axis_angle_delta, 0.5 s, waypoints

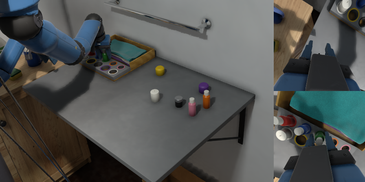R 628 137 51, 24 15 -96, 54 -84 0, 38. L 410 290 92, 36 8 -93, 22 -98 0, 46. Base. Camera -323 -1035 846, 57 59 -57, 65 -75 -12

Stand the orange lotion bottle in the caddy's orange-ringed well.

right position: -0.4 -0.3 4.5; rotation: 0.05 -0.07 -1.00 0.5
left position: 0.0 0.0 0.0
base: 0.0 0.0 0.0
